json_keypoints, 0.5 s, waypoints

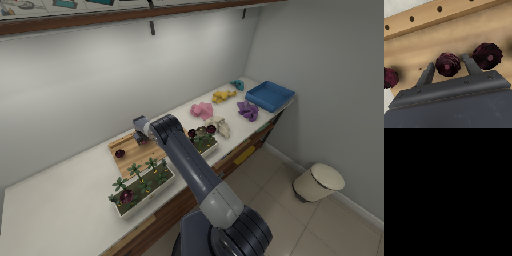R 641 393 34, 25 17 -95, 56 -83 0, 70. Base. Camera 21 146 774, 68 -8 -72, -11 -99 0
{"arm": {"points": [611.0, 373.4, 148.0, 615.9, 430.8, 33.5, 666.6, 356.1, 33.8]}, "base": [0.0, 0.0, 0.000]}

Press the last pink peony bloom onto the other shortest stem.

{"arm": {"points": [610.9, 373.3, 148.0, 631.0, 408.6, 33.6, 651.5, 378.4, 33.7]}, "base": [0.1, -0.1, 0.000]}
